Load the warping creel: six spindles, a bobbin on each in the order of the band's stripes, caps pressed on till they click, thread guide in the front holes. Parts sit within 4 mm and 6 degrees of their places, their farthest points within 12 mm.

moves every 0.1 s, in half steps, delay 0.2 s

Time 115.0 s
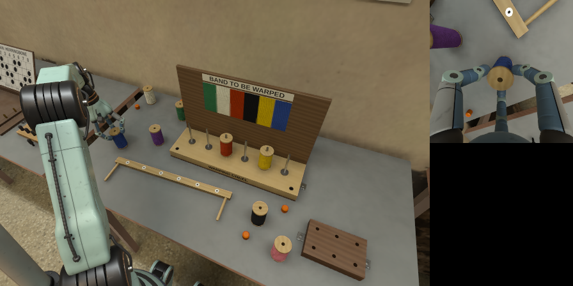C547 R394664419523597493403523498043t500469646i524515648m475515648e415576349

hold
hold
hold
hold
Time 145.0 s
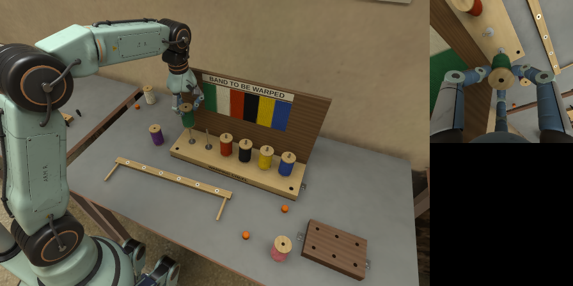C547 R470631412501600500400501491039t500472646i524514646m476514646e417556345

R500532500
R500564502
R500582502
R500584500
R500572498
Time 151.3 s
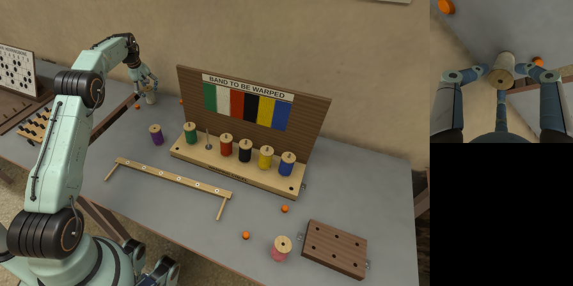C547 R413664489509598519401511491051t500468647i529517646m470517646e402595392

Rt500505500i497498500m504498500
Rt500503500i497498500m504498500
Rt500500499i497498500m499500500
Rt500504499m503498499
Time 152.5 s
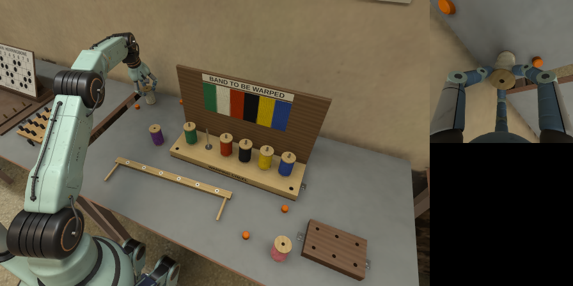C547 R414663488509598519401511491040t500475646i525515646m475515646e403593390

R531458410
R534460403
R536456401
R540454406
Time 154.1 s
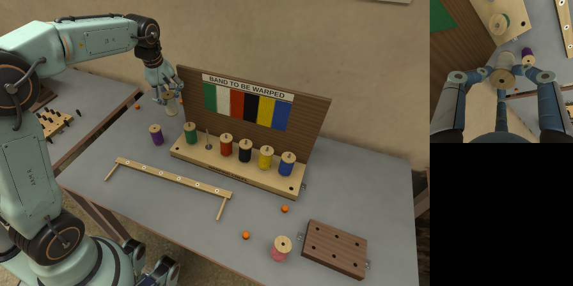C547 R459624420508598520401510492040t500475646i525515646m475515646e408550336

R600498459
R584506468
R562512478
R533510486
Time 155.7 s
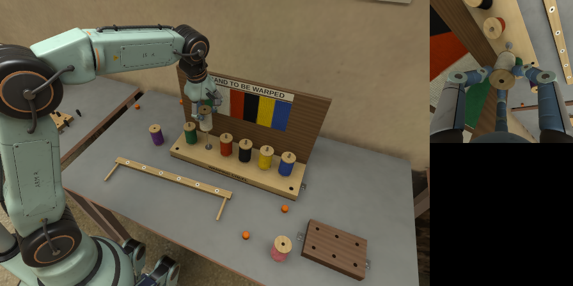C547 R487629405508598517401510491040t500475646i525515646m475515646e417553338

R500514500
hold
hold
hold
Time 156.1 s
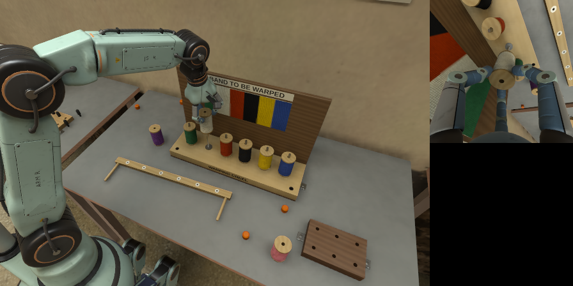C547 R487631405508598517401510491040t500475646i525515646m475515646e418554339

R500532500
R500566500
R500582500
R500584500
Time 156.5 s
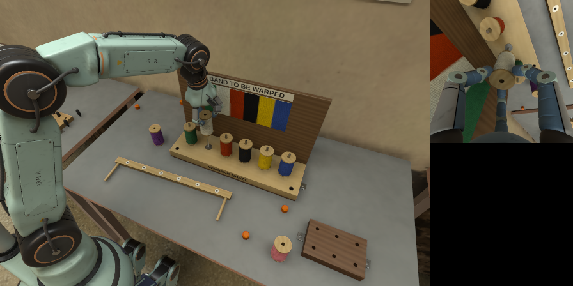C547 R487638405508598517401510491040t500475646i525515646m475515646e419554340

R500572498
R500554498
R498528500
hold
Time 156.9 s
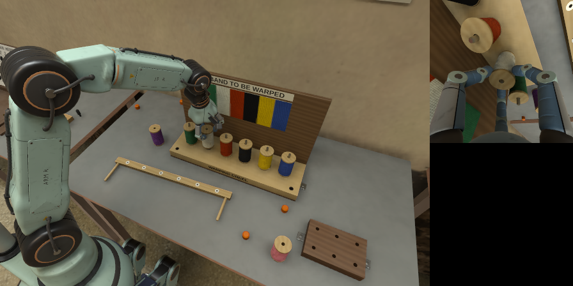C547 R487654405508598517401510491040t500475646i525515646m475515646e422557343

R500502500i488492495m514492494
hold
Rt500508497i491494497m511494496
Rt500503499i497498499m504498499
R500500500t500499500i501501500m499500500
Rt500497500i502502500m497502500
Rt500495500i504503500m496502500
Rt500489500i508505501m492504500
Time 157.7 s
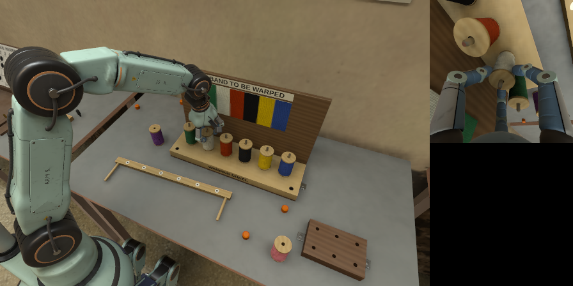C547 R487654405508598517401510491042t500473647i526515646m473515646e423557343

Rt500491500i507503501m495503500
Ri503501501m498502500
Rt500499500
hold
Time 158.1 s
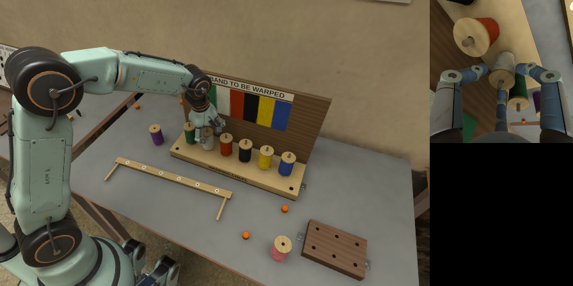C547 R487655405508598517401510491059t500463647i533519646m467519646e423557343

R500494500
R500470500
R493446503
R462444515
R429460530
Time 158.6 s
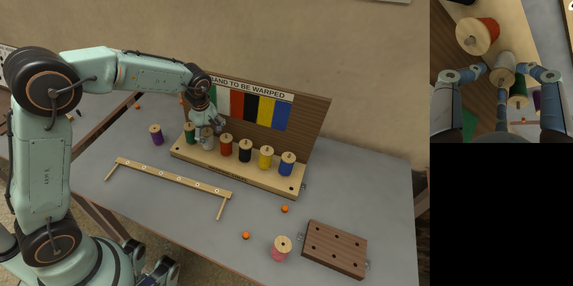C547 R486648405508598517401510492058t500463647i532519647m468519646e421556342

R408480540
R405496544
R405504548
R406508552
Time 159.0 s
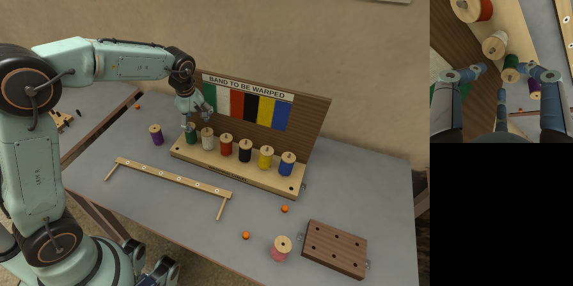C547 R469643413509598517401510492058t500463647i532519647m468519646e413552339

R412510553
R413514558500500502500
R416518562495500503500
R417520565493500505500
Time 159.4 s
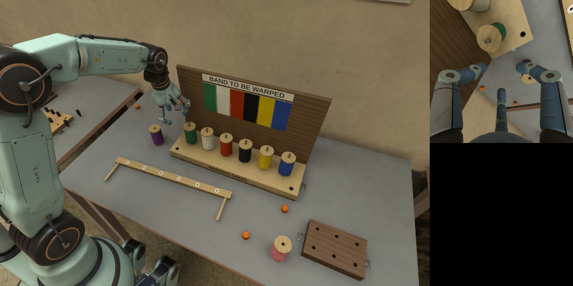C547 R449645425509598517401510492058t500463647i532519647m468519646e409553342

R421522570491500504500
R424524572491500506500
R430528573493500507500
R432530574493500507500
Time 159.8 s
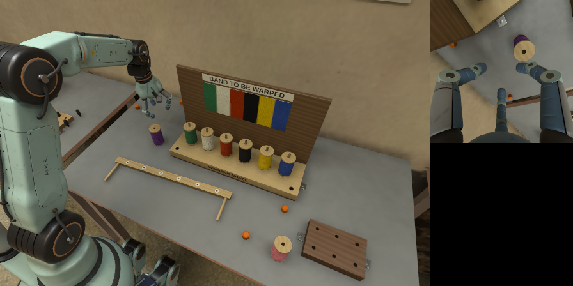C547 R432650439506599510401506491058t500463647i532519647m468519646e409559355

R431532576491500504500
R433534576491500504500
R435536577493500505500
R435538577495500505500
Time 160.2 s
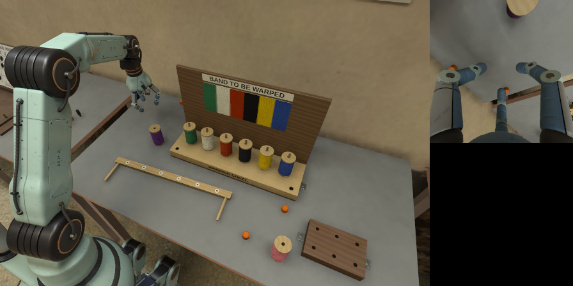C547 R417657455502600503400502491058t500463647i532519647m468519646e406570372

R438538575
R438538573
R449534559
R463528541
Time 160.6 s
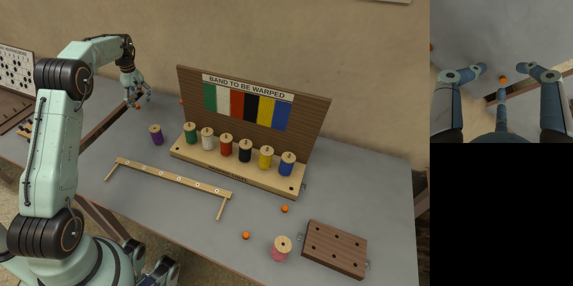C547 R405664470500600500400500491058t500463647i532519647m468519646e401588387

R479516522
hold
hold
hold
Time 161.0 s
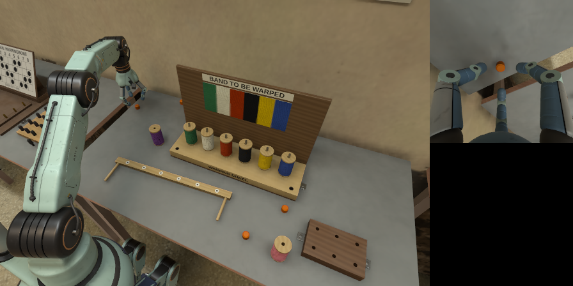C547 R398669478500600500400500491058t500463647i532519647m468519646e398596392

hold
hold
R501520504500498500500t500512500i490494500m510494500
R501538506498498500500
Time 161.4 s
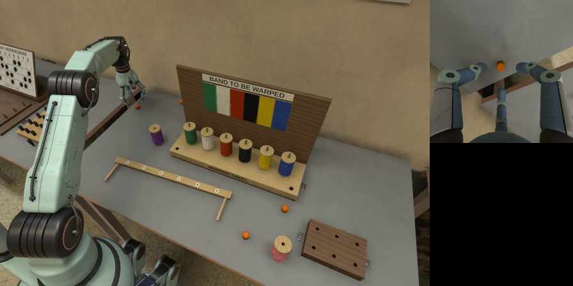C547 R398668478500600500400500491058t500463647i532519647m468519646e398595392

R501546504t500508500i491494500m509494500
R500542500t500504499i495497498m505497499
R500530498t500502500i498499500m502498500
R500520500t500505498i495497498m504498498
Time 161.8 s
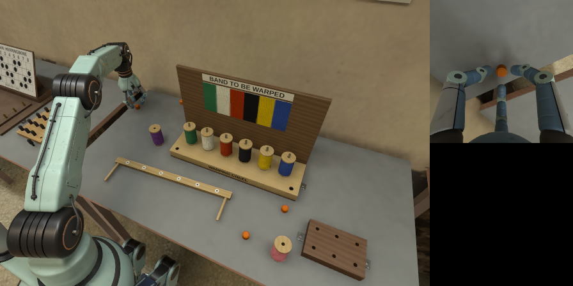C547 R399678479500600499400500490035t500474646i522512646m478513646e398599394

R500510500t500499500i501500500m499500500
Rt500499501i500500501m500500501
hold
hold
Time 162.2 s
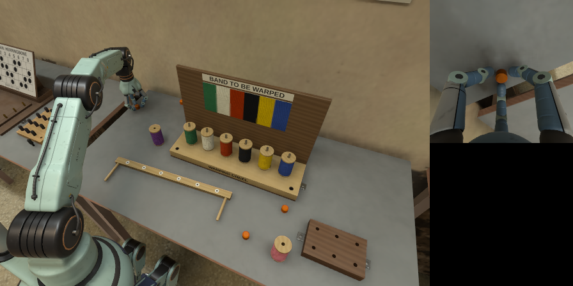C547 R399680479500600499400500490033t500475647i521512646m478512646e398600394

Rt500506500i495497500m505498500
Rm505497500
R502500500t500506500i495497500m505497500
Rt500506500i495497500m505497500
R500500500t500506500i495497500m505497500
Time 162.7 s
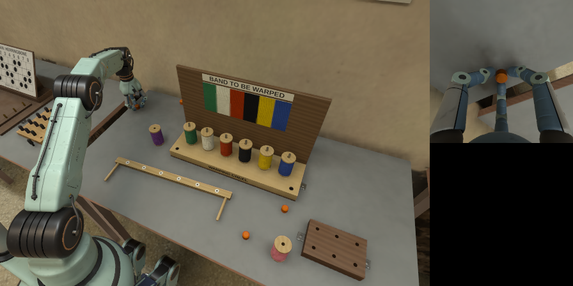C547 R399680479500600500400500490022t500481647i517509647m483510647e398600394

Rt500506500i495497500m505497500
Rt500504498i495497497m505497497
Rt500509495i488493493m512493493
Rt500514492i482490488m518490488
Rt500514492i481490488m518489488
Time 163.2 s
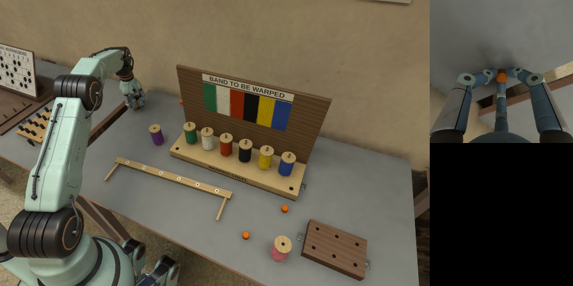C547 R399680479500600499400500490017t500484647i515508647m485509647e398600394

R502496498i482490489m518490489
R511480488
R524464472
R541454451
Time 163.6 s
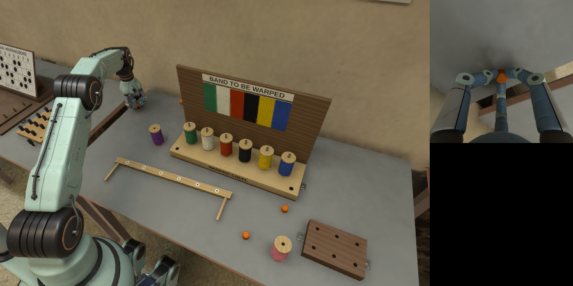C547 R400678478500600499400500490016t500485646i514508646m486508646e399598393

R552454433
R556458424
R559462422
R559462422
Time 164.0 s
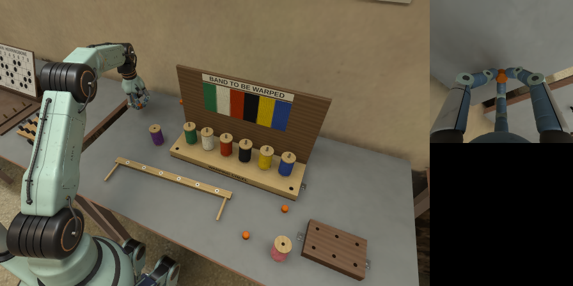C547 R410669464500600500400500490016t500485646i514508646m486508646e404581382

R559464422
R561464421
R562464425
R566464428
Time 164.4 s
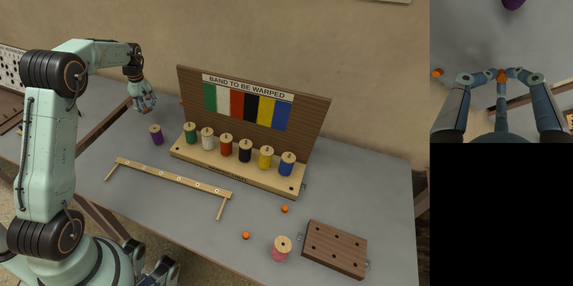C547 R423661447500600500400500490016t500485646i514508646m486508646e408568368

R569464430
R575464434
R578462438
R581462445
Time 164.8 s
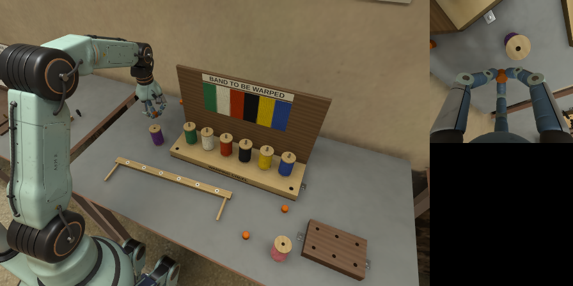C547 R438653432500600500400500490016t500485646i514508646m486508646e412560356

R583464452
R588464457500500500500
R585466462
R573474470
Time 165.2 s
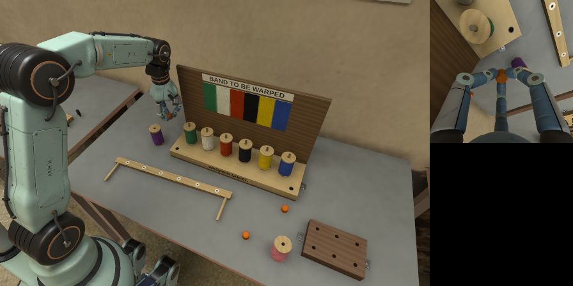C547 R456645421500600500400500490016t500485646i514508646m486508646e415557349

R557482479
R531492490
R511498498
R500500500
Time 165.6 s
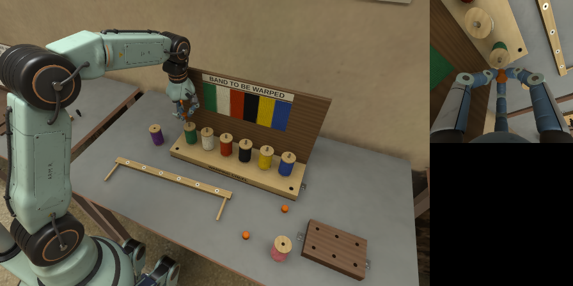C547 R468641416500600500400500490016t500485646i514508646m486508646e419558348

hold
R500500500
R506502493496502499500
R511504486
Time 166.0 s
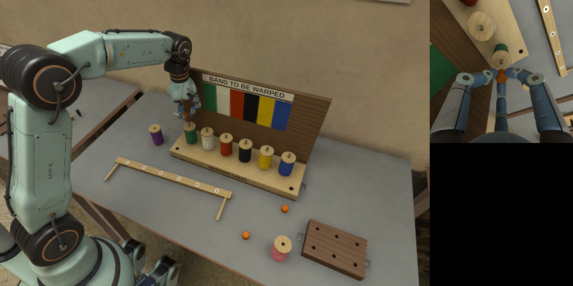C547 R468641416500600500400500490016t500485646i514508646m486508646e419558348

R509508486496500497500
R506508491
R503510496500500500500
R502512498
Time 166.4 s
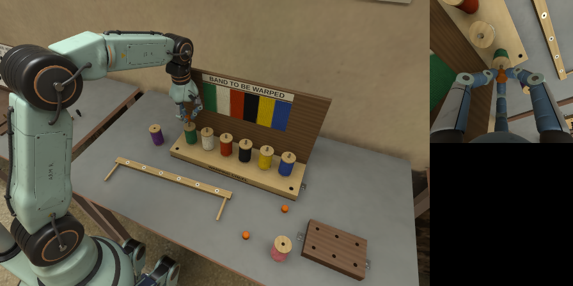C547 R470642413501600497400501491016t500485646i514508646m486508646e419558348

R502512498
R500510500
R498510500
R500510500
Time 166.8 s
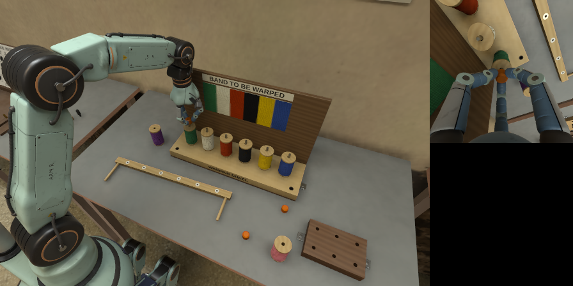C547 R470645413501600498400501491016t500485646i514508646m486508646e419558349

R500508500
hold
hold
hold
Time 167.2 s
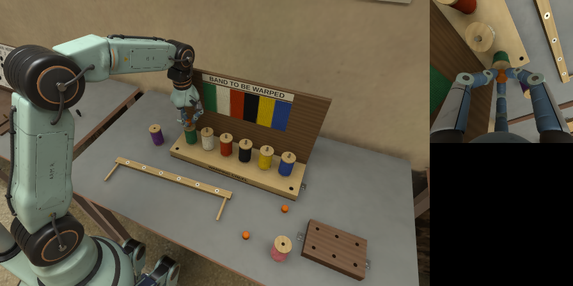C547 R470646413501600498400501491016t500485646i514508646m486508646e420558349

R500510500t500520489i474486482m526486482
R500520500t500524486i469483476m530483477
R500524500t500524485i469483475m531482476
R500526500
R500534500i469483476m530483477
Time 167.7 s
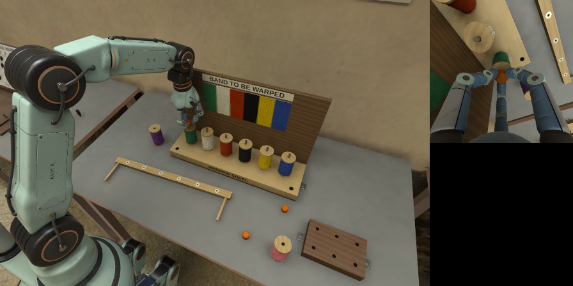C547 R470648413501600498400501491015t500485646i514508646m486508646e420559349

R500532500i471483478
R498526498
hold
hold
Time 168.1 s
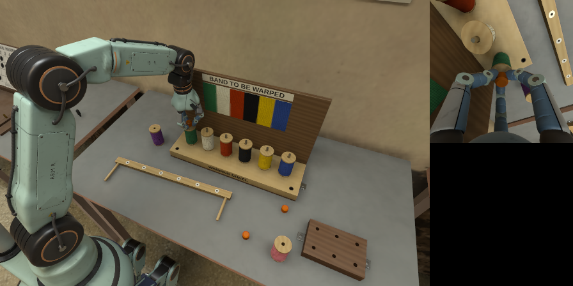C547 R470650413502600499400502491014t500486645i511510645m486506645e420559350

hold
hold
hold
R500510500t500516492i481486487m521490488
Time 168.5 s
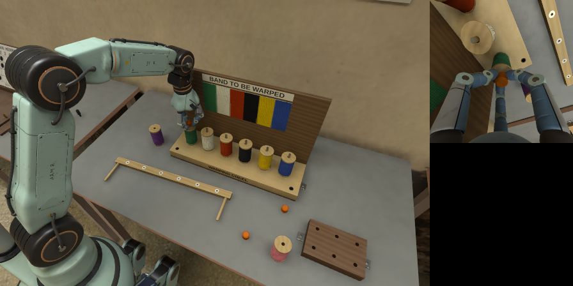C547 R470650413502600499400502491014t500486645i511511645m486505645e420559350

R500496500t500504498i495496498m506498498
R500476500t500499500i502500500m499502500
R500458498502500500500t500497500i503501500m498503500
R500454498504500503500t500494500i507503500m496504500
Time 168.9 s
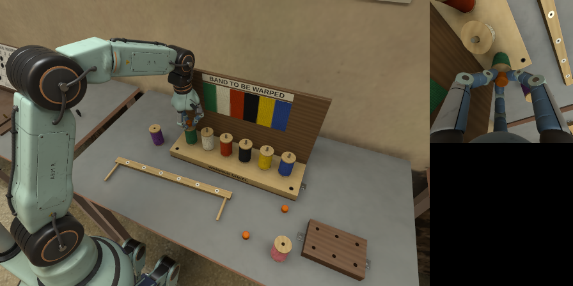C547 R470649413501600498400501491016t500484646i511512646m484505646e420559349

R502460500504500503500t500492500i509502500m495505500
R500478500i508501501m495505501
R500492500t500496501m497503501
Ri502499501m499502501
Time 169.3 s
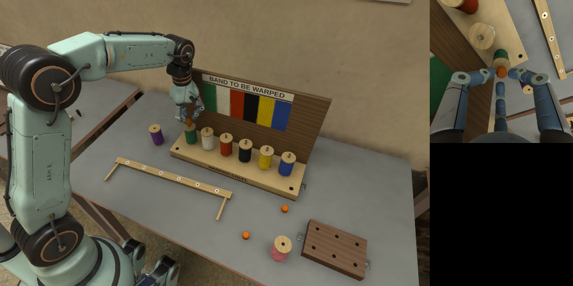C547 R470640413500600500400500491029t500477646i519514646m480510646e419557347

hold
Rt500505500i496497500m505498500
R500504500
R498506502t500505500i495497500m505497500
